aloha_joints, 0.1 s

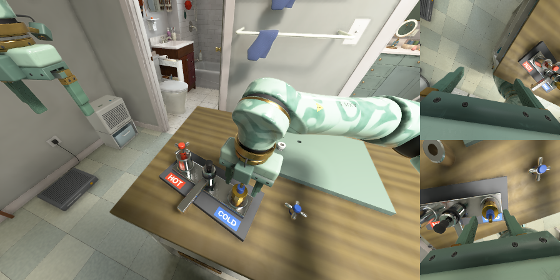R joints 102 24 -81 123 -124 120 84, 364 -56 122, -1 0 -100, -43 -90 0, 56. L joints 150 64 -115 103 164 -134 87, 436 369 273, 0 0 -100, 0 -100 0, 110. Torso joints 261. Base. Camera 181 7 441, 73 6 -69, 8 -100 0
[2.624, 1.125, -2.004, 1.790, 2.861, -2.338, 1.511, 1.00, 1.785, 0.421, -1.416, 2.153, -2.169, 2.090, 1.474, 0.51, 0.261, 0.000, 0.000, 0.000]

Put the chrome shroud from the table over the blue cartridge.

[2.624, 1.125, -2.004, 1.790, 2.861, -2.338, 1.511, 1.00, 1.838, 0.414, -1.388, 2.128, -2.123, 2.124, 1.443, 0.51, 0.261, 0.000, 0.000, 0.000]
